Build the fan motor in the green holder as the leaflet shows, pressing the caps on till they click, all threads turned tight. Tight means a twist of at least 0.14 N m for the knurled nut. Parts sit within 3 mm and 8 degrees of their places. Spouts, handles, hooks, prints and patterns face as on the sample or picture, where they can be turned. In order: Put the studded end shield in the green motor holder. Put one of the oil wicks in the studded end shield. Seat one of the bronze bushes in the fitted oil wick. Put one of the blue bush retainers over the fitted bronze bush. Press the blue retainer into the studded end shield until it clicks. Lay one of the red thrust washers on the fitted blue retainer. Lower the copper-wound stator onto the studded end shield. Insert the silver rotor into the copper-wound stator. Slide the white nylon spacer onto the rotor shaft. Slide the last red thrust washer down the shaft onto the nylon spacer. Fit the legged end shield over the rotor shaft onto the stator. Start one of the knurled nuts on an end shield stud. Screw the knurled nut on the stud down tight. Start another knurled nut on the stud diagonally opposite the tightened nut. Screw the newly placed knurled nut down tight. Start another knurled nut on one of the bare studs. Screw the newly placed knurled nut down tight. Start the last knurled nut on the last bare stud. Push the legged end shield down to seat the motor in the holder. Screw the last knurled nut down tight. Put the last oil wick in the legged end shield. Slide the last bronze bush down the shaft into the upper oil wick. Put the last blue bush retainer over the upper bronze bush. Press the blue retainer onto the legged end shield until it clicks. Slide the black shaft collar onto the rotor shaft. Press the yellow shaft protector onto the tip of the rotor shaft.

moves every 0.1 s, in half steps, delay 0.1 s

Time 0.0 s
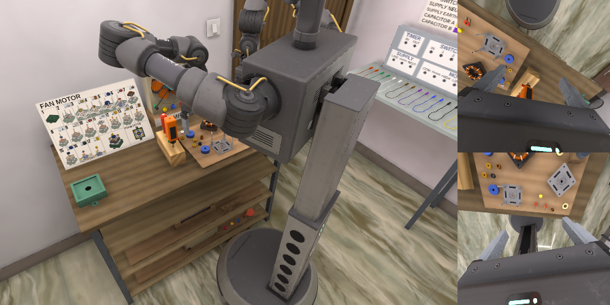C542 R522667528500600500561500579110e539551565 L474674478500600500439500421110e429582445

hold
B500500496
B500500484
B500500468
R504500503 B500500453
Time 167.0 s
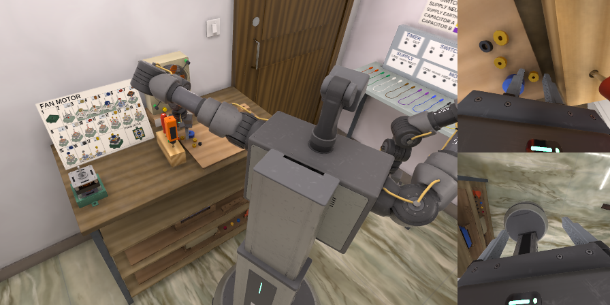C542 R645718435500600500581500442110e683602420 L448734529500600500400500500034e433627483

hold
hold
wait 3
L501488502
L502474504500496500500
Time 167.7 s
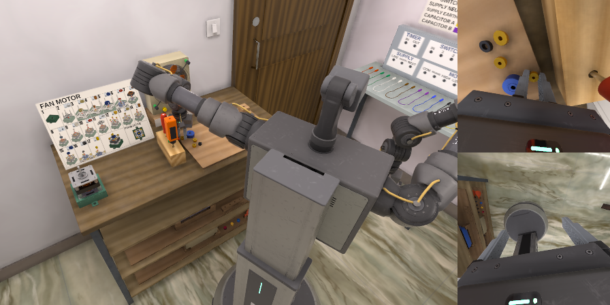C542 R645718435500600500581500442110e683602420 L448734529500600500400500500020e433627483

L499452512500490500500
L495436522500486500500
L483428533500482500500
L469432537500480500500
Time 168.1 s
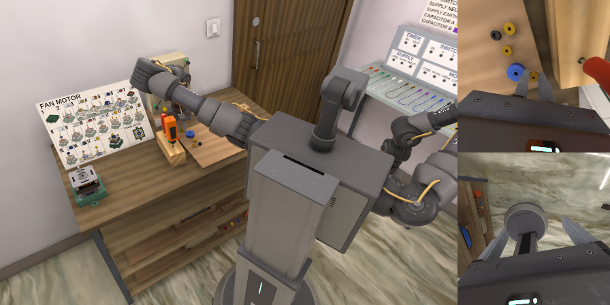C542 R645718435500600500581500442110e683602420 L447723533500600500400500493020e433624481

L450440526500480500500
L435448509500480500500
L419454484501480502500
L409460464501478502500
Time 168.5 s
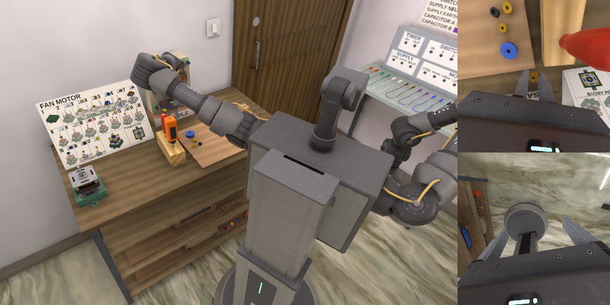C542 R645718435500600500581500442110e683602420 L434710536500600500403500476020e434618478

L406468448500476500500
L406474439500474500500
L411480430500474500500
L415484425501476502500
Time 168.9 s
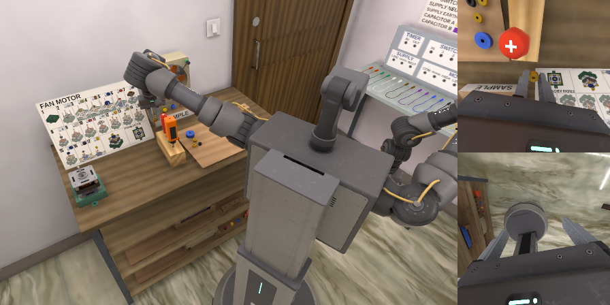C542 R645718435500600500581500442110e683602420 L417705526500600500408500461020e433615471

L418488422500476500500
L419490419498476501500
L422492418498474501500
L423494415499474503500
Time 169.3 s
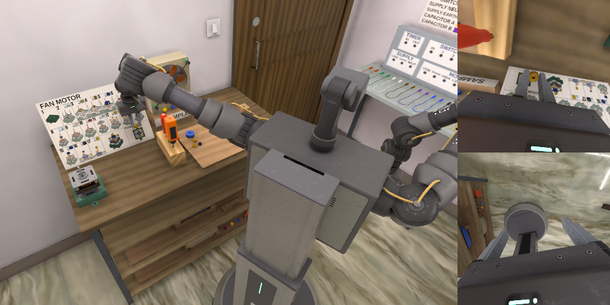C542 R645718435500600500581500442110e683602420 L400703510500600500416500446020e431613460

L425496414500476500500
L426496411500476500500
L429498412500474500500
L429500412498474501500
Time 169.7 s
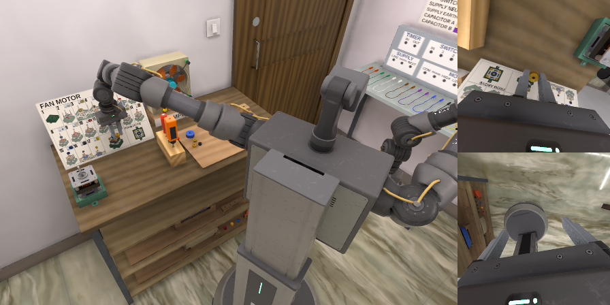C542 R645718435500600500581500442110e683602420 L382702489501600500429501429020e429615450

L431502411498476501500
L431502409499476503500
L433504408501476502500
L433504408498476501500
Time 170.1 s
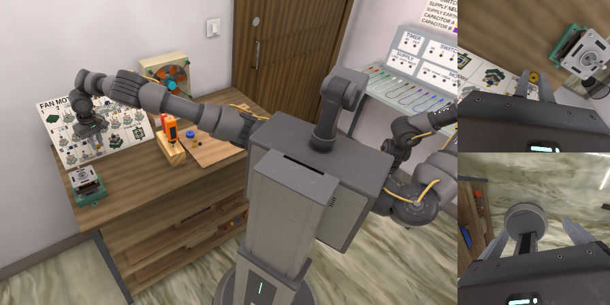C542 R645718435500600500581500442110e683602420 L370702473500600500441500419020e428618447

L437508411498476501500
L439512416498478501500
L450512429500484500500
L461510441498490501500
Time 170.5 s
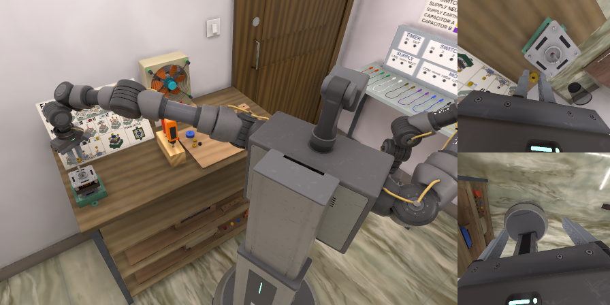C542 R645718435500600500581500442110e683602420 L357704455501600500455501411020e424628450

L474510459
L483512475
L493512490
L498508496
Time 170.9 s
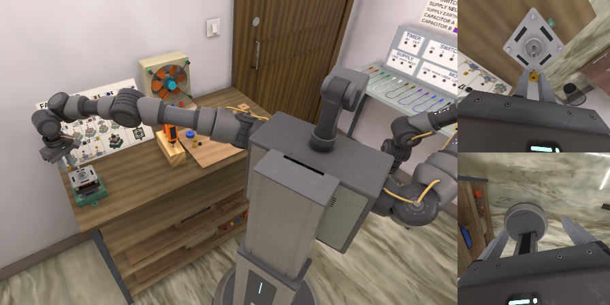C542 R645718435500600500581500442110e683602420 L352707447500600500458500409020e422637451

L500504500
hold
hold
hold
hold
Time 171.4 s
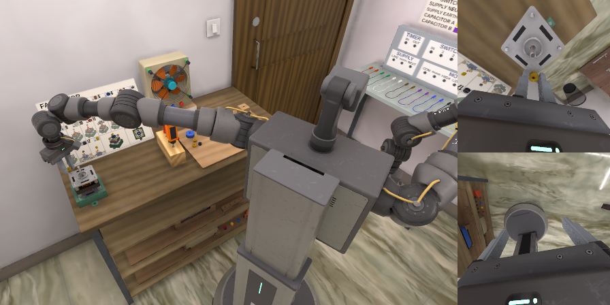C542 R645718435500600500581500442110e683602420 L352708447500600500458500409020e422638450

hold
L500502500
L500504500
L500504500
L502504499
L502504499
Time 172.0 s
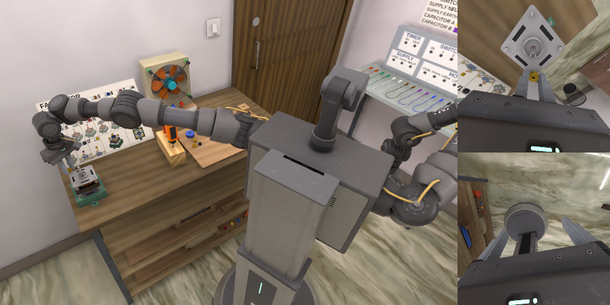C542 R645718435500600500581500442110e683602420 L352709447500600500458500409020e422638450

L500504500
L500504500
L500504500
L500506500
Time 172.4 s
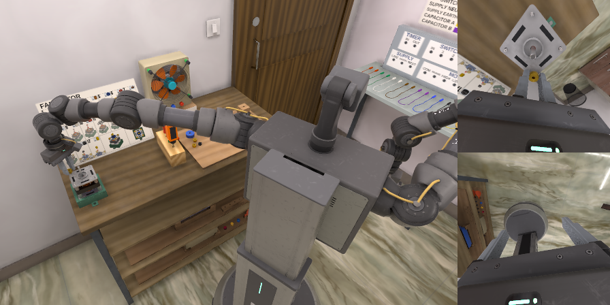C542 R645718435500600500581500442110e683602420 L352710447500600500458500409020e422639450

hold
L500502500
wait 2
L500502500500544500500
L500502500500590500500
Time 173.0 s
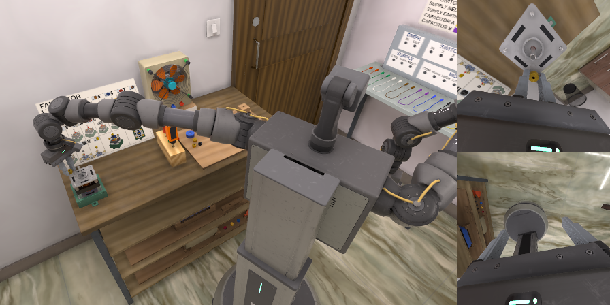C542 R645718435500600500581500442110e683602420 L352710447500600500458500409020e422639450

L500502500500610500500
L500502500500612500500
L500502500500614500500
L500502500500614500500
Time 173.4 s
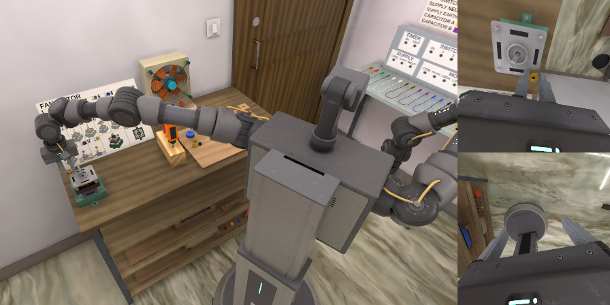C542 R645718435500600500581500442110e683602420 L351710447500600500409500458020e423633447

L500502500500614500500
L500502500500612500500
L500502500500614500500
L500502500500612500500
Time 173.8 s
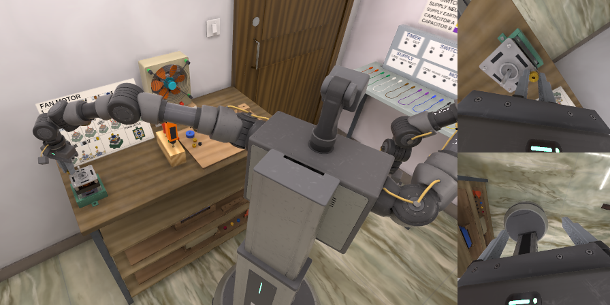C542 R645718435500600500581500442110e683602420 L351710447500600500411500546020e424629446

L501502502498614501500
L503502501498614501500
L503502501500614500500
L503502501499612498500
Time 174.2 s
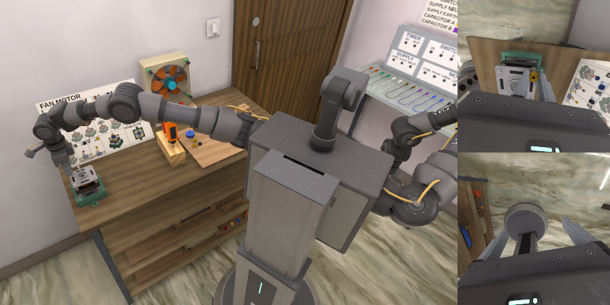C542 R645718435500600500581500442110e683602420 L351710447499600500463500593020e424629446

L503502501499612498500
L503502501500614500500
L503502501500614500500
L502502499499614498500
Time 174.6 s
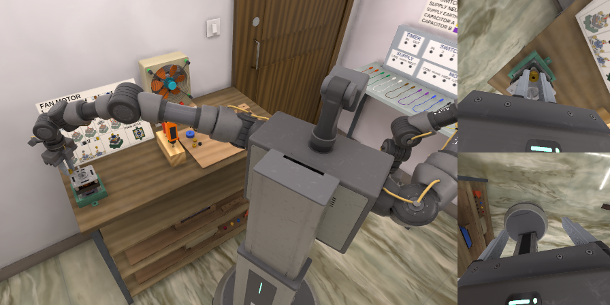C542 R645718435500600500581500442110e683602420 L351710447500600500541500591020e424629446

L502502499499614498500
L502502499500612500500
L502502499500612500500
L502502499500606500510
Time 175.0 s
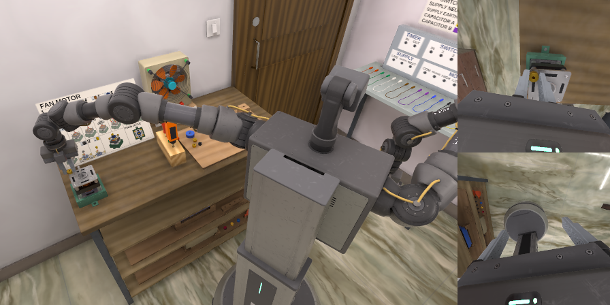C542 R645718435500600500581500442110e683602420 L351710448500600500597500523020e424629446

L502502499500568500509
hold
L502502499500504500500
L500500500498492501500
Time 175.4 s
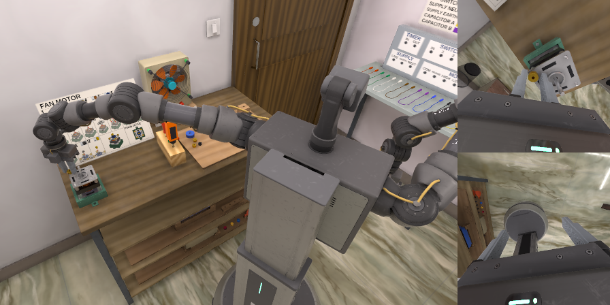C542 R645718435500600500581500442110e683602420 L352711448500600500599500483029e424629446

L500498500498454501500
L500500500500412500500
L500500500502390499500e494528505
L499500498500384500500
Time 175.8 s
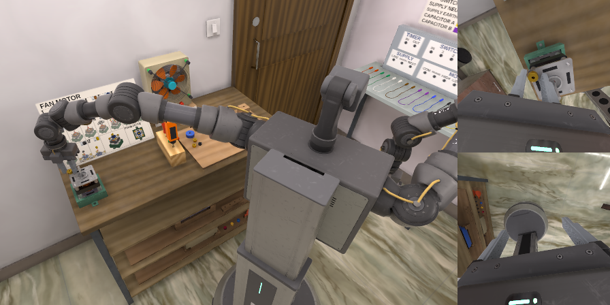C542 R645718435500600500581500442110e683602420 L352711447500600500597500524029e423632446

L500500500500384500500
L500500500500384500500
L502500499500386500500
L502500499500386500500e496522511
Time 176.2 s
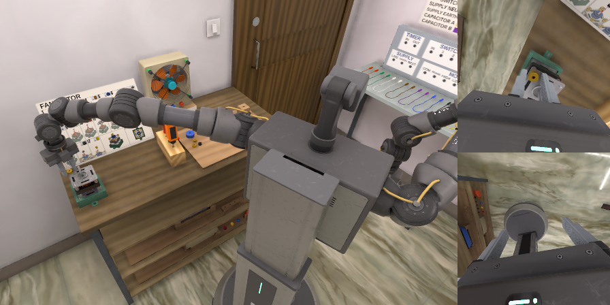C542 R645718435500600500581500442110e683602420 L351711447500600500547500588029e422638449

L500500500500386500500e500506504
L500500500500386500500e499504503
L502498499499386498500e502498504
L500498500500386500500e498502501
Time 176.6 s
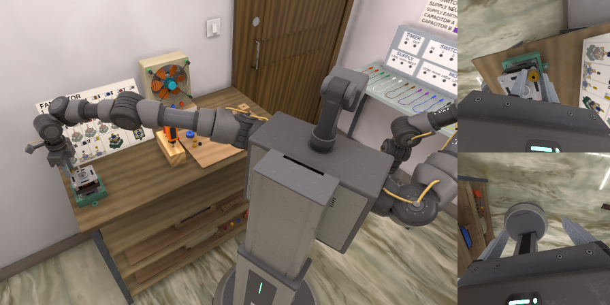C542 R645718435500600500581500442110e683602420 L351711447500600500477500597029e422639450

L500500500500386500500e498504501
L500500500500384500500e499498498
L499500498500384500500e501494497
L499500498500384500500e499500498
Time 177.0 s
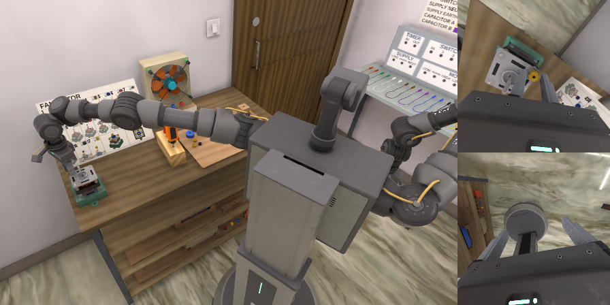C542 R645718435500600500581500442110e683602420 L351711447500600500408500540029e422639450

L500500500502386499500e499502498
L500500500502386499500e499502498
L502500499500386500500e500500500
L502500499500384500500e500500500
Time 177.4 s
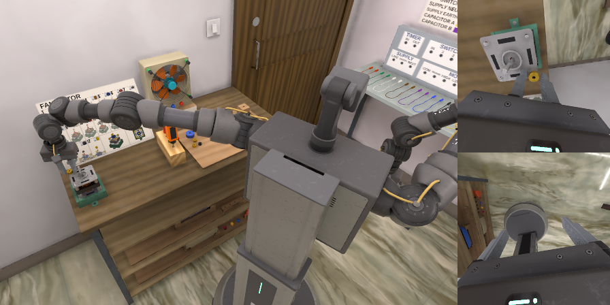C542 R645718435500600500581500442110e683602420 L351711447500600500405500470029e422639450

L500498500500382500500e501500502
L500498500500392500482e501500502
L500500500500428500500
L500500500500468500500
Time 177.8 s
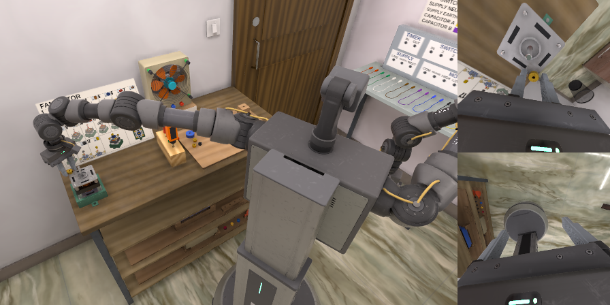C542 R645718435500600500581500442110e683602420 L351710447500600500456500410029e422639450

hold
hold
hold
hold
L500500500500546500500
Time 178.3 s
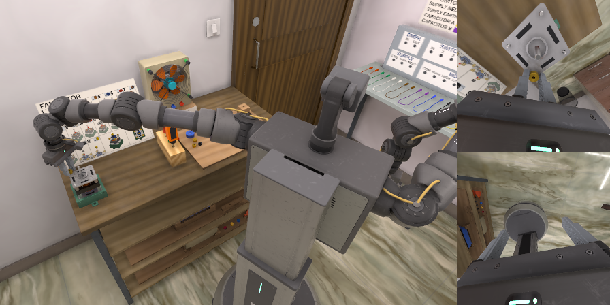C542 R645718435500600500581500442110e682602420 L351710447500600500470500405020e422640451

L500500500500592500500
L500500500500614500500
L500500500500616500500
L500500500500616500500
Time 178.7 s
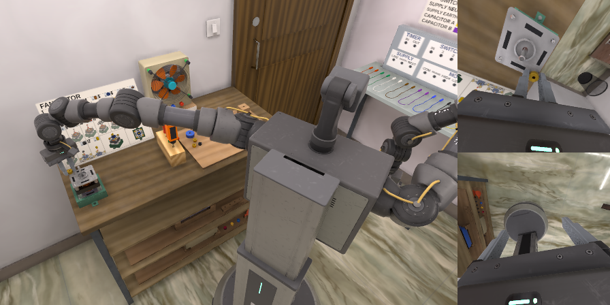C542 R645718435500600500581500442110e683602420 L351710447500600500426500432020e423635448

L500500500500616500500
L500500500500614500500
L500500500500616500500
L500500500500616500500
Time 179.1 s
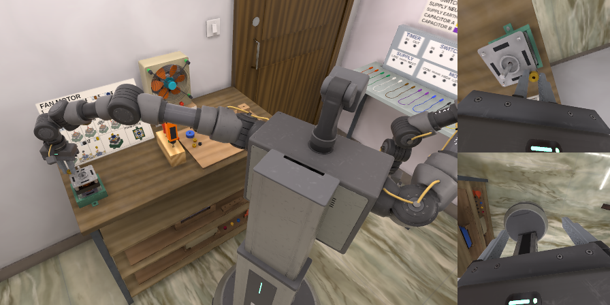C542 R645718435500600500581500442110e682602420 L351711447500600500400500509020e424630446

L500500500500616500500
L502500499500616500500
L502500499500614500500
L502500499500614500500
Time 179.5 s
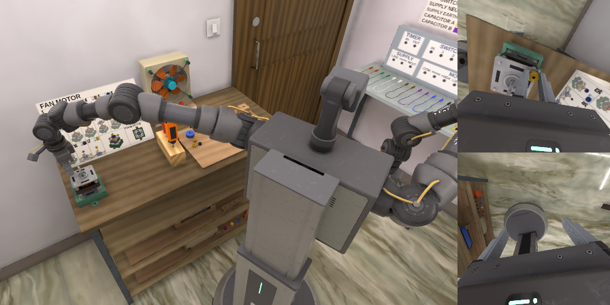C542 R645718435500600500581500442110e682602420 L351711447500600500440500580020e424630446

L502500499498614501500
L502500499500616500500
L502500499500616500500
L502500499500616500500
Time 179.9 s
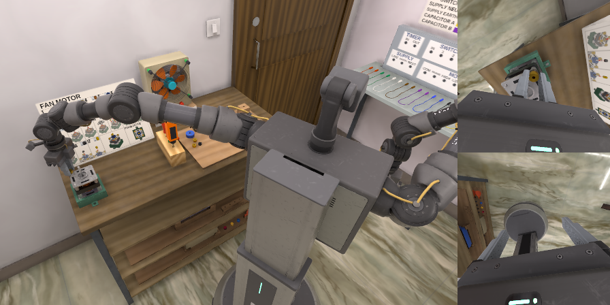C542 R645718435500600500581500442110e683602420 L351711447500600500518500598020e424629446

L502500499500616500500
L502500499500616500500
L502500499500614500500
L502500499500614500500
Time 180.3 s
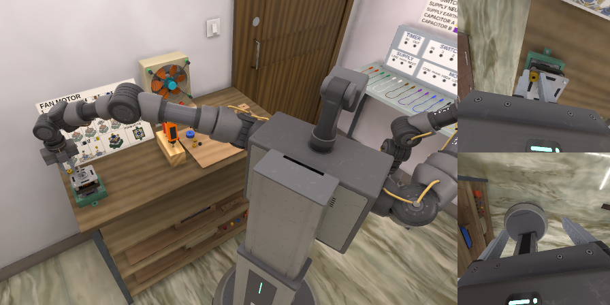C542 R645718435500600500581500442110e683602420 L351711447500600500585500552020e424629446

L502500499500606500510
L502500499500570500508
hold
hold
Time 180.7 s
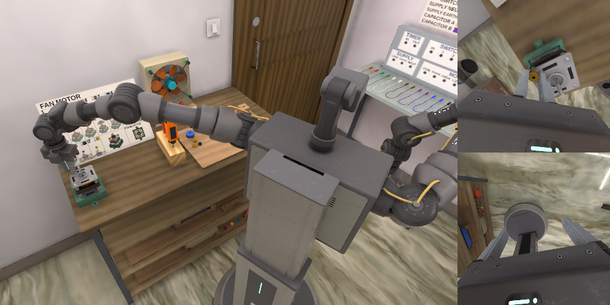C542 R645718435500600500581500442110e682602420 L351711447500600500599500485022e424629446

L499500498500492500500
L499500498500454500500
L500500500500412500500
L500500500500388500500e495522507
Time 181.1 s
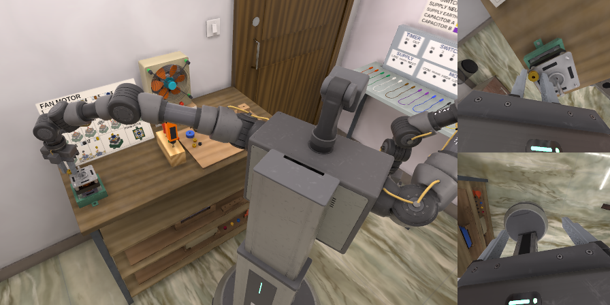C542 R645718435500600500581500442110e682602420 L351711447500600500600500496028e424630446

L500500500500386500500
L501500502500386500500
L500500500498386501500e493536519
L500500500500386500500
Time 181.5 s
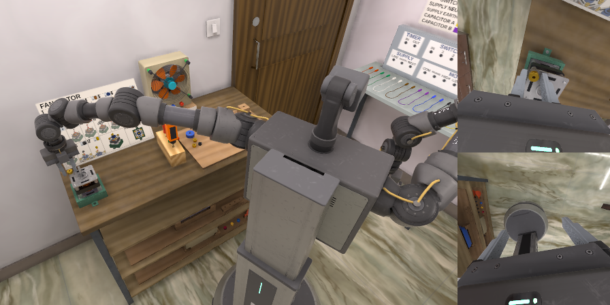C542 R645718435500600500581500442110e683602420 L351711447500600501572500570028e423635447

L501500502500386500500e496520511
L500498500500386500500e500504504
L501498497499386498500e500498500
L502500499500386500500e501500502
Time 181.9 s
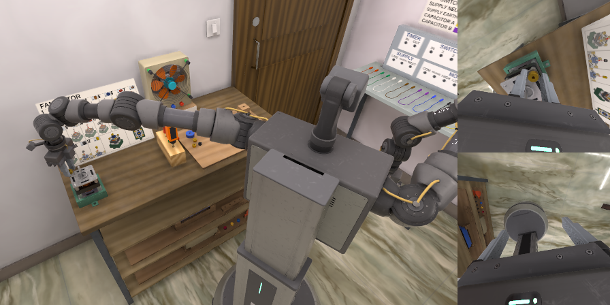C542 R645718435500600500581500442110e683602420 L351711447500600500487500599028e422640450

L500500500500386500500e501500502
L500500500500386500500e499498498
L500500500500386500500e500498500
L502500499500384500500e498504501
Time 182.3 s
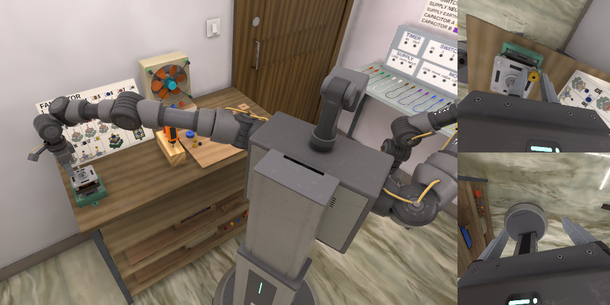C542 R645718435500600500581500442110e683602420 L351711447500600500425500566028e422639450

L500498500502384499500e500502500
L500500500502384499500e501498497
L500500500500386500500e499498498
L502500499500386500500e500500500
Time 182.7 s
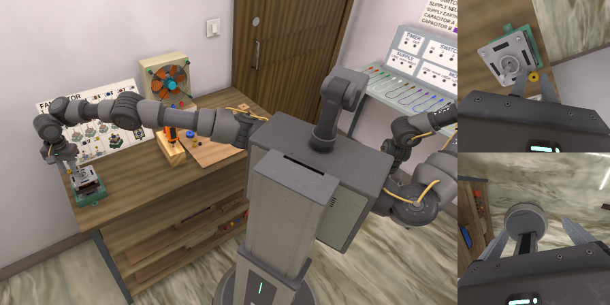C542 R645718435500600500581500442110e683602420 L351711447500600500402500479028e422639450

L500498500500384500500e501500502
L500500500500384500500e500500500
L500500500500392500482e500500500
L500500500500428500500
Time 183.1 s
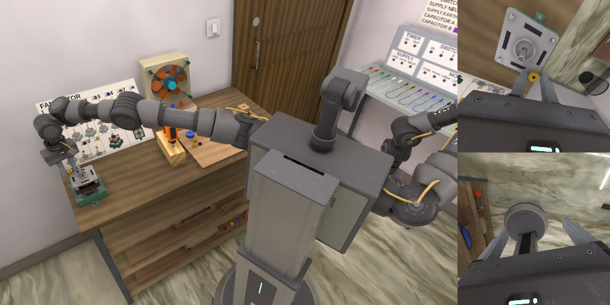C542 R645718435500600500581500442110e682602420 L351711447500600500449500414028e422639450

L500498500500470500500
L502500499
hold
hold
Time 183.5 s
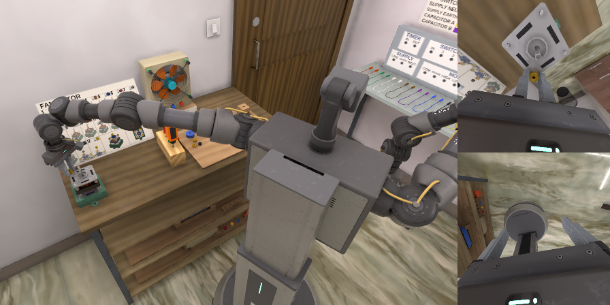C542 R645718435500600500581500442110e682602419 L351711447500600500470500405020e422640450

hold
hold
L502500499500546500500
L500500500500592500500
L500500500500614500500
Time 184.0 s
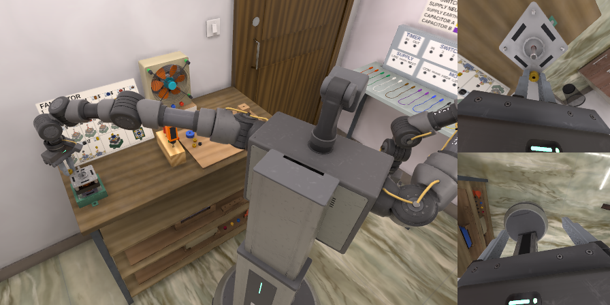C542 R645718435500600500581500442110e682602420 L351711447500600500451500413020e422639450

L500500500500616500500
L500500500500616500500
L500500500500616500500
L502500499498616501500
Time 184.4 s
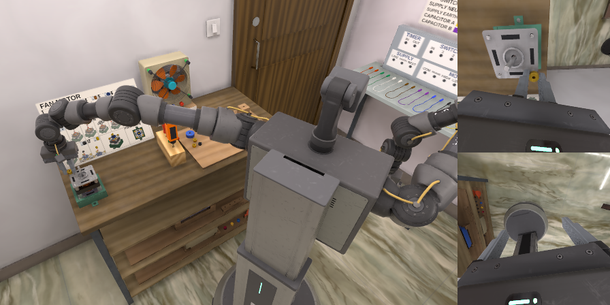C542 R645718435500600500581500442110e682602420 L351711447500600501401500489020e424631446

L502500499498614501500
L502500499498616501500
L502500499499614498500
L502500499499616498500
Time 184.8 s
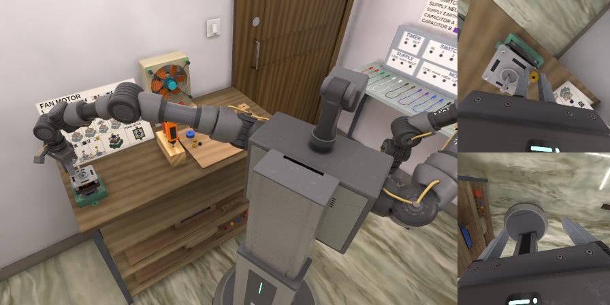C542 R645718435500600500581500442110e682602420 L351711447500600500418500557019e424629446

L500500500500614500500
L500500500500614500500
L500500500500616500500
L500500500500616500500
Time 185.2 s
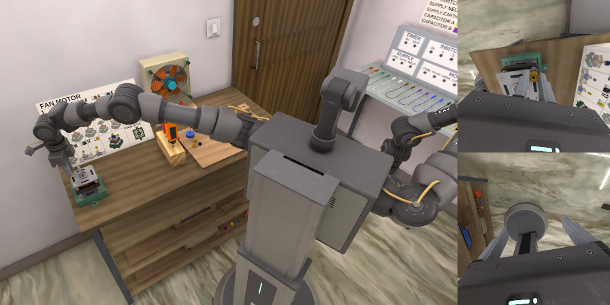C542 R645718435500600500581500442110e682602419 L351711447500600500487500599019e424630446

L500500500500614500500
L500500500500616500500
L500500500500616500500
L502500499500616500500
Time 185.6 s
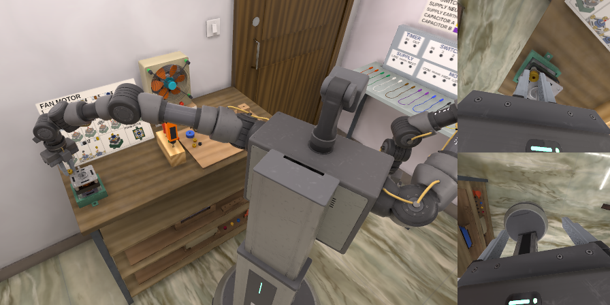C542 R645718435500600500581500442110e682602420 L351711447500600500572500569019e424630446

L502500499500616500500
L500500500500616500500
L500500500500608500510
L501500502500568500509
